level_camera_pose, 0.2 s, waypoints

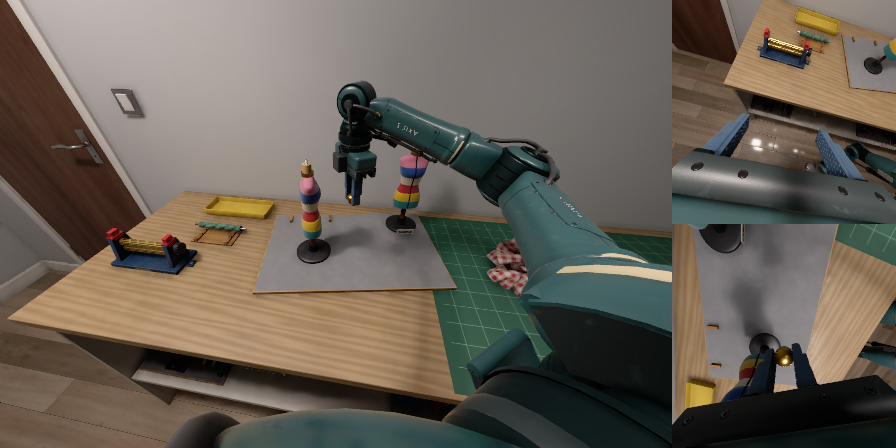R 40 283 474, 1 100 0, 38 0 -92, 23. L -587 211 71, 7 78 62, 99 -1 -11, 92. Base. Head -28 38. Camera 525, 0 61 79, 100 0 0
R510571368501600500538500408023 L353553268507578562599499489092 B500500500 E500500

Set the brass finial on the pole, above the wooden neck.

R503560371501600500540500408018 L353553268507578562599500489092
